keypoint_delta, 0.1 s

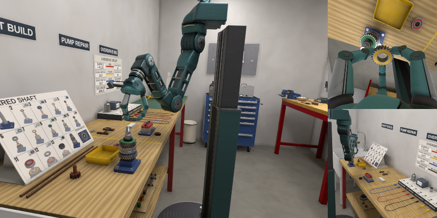R -128 188 780, -8 99 -8, 39 10 92, 46, tips 0 -31 152, 27 16 152, -28 16 152. Base. Camera 381, 1 19 98, 100 -4 0

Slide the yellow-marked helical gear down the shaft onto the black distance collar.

R491492450520507530509495503t500526488i467481481m532482482
